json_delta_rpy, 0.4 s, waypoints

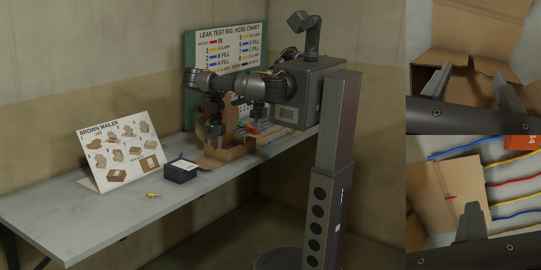R 479 -245 878, 0 0 -100, 1 -100 0, 0. L 477 142 887, 2 0 -100, 100 0 2, 60. Base. Camera -912 1780 1721, 63 -70 -34, -74 -67 1

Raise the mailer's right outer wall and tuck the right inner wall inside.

{"right": {"position": {"x": 5.5, "y": -41.7, "z": -45.4}, "rotation": {"roll": -0.1, "pitch": 0.0, "yaw": 0.0}, "grip": 0.01}, "left": {"position": {"x": 2.5, "y": 2.0, "z": -13.0}, "rotation": {"roll": 0.0, "pitch": 1.0, "yaw": 0.3}, "grip": 0.56}, "base": {"forward": -0.1, "left": 0.0, "turn_left": 0.0}}
